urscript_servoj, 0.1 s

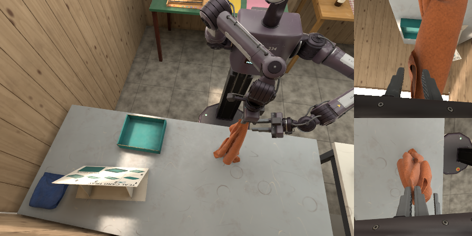R joints 147 8 -131 87 -65 57 70, 500 -67 494, -1 0 -100, -100 -1 1, 5. L joints 86 60 -95 114 -26 31 67, 454 15 375, -2 -91 -41, 100 -3 0, 31. Torso joints 832. Base. Camera 924 -258 1231, -46 -11 -88, -18 98 -3
servoj([2.5571, 0.1476, -2.2863, 1.5265, -1.1388, 0.9908, 1.2192]) # right
rq_move(244) # right
servoj([1.5023, 1.0410, -1.6547, 1.9822, -0.4541, 0.5445, 1.1704]) # left
rq_move(183) # left
set_torso([0.832])
set_base([0.000, 0.000, 0.0000])

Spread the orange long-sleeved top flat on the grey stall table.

servoj([2.5578, 0.1474, -2.2866, 1.5262, -1.1383, 0.9918, 1.2169]) # right
rq_move(255) # right
servoj([1.5012, 0.9882, -1.6537, 1.9735, -0.4683, 0.5003, 1.1757]) # left
set_base([0.000, 0.000, -0.0001])
